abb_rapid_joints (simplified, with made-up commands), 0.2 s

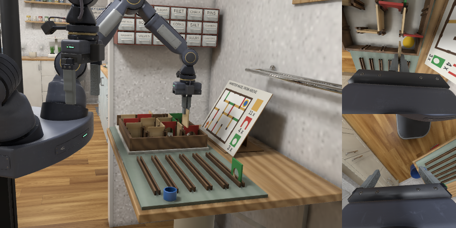R joints -14 -3 -4 118 -21 70 18, 321 -229 1124, 0 0 -100, 0 100 0, 110. L joints 22 32 -10 91 -16 49 -82, 446 443 955, 0 -1 -100, 88 47 0, 5. Torso joints 586. Base. Camera 676 -943 1265, -20 95 -22, 98 22 4
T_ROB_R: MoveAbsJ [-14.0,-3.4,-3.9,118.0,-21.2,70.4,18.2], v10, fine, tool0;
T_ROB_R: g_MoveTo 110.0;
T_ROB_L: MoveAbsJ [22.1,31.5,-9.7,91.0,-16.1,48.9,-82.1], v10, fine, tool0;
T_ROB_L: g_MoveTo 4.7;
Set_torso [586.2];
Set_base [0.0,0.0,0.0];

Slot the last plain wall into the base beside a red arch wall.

T_ROB_L: MoveAbsJ [23.6,32.7,-9.6,89.7,-15.8,48.4,-83.5], v80, fine, tool0;
T_ROB_L: g_MoveTo 0.0;
Set_base [-0.3,0.1,0.0];
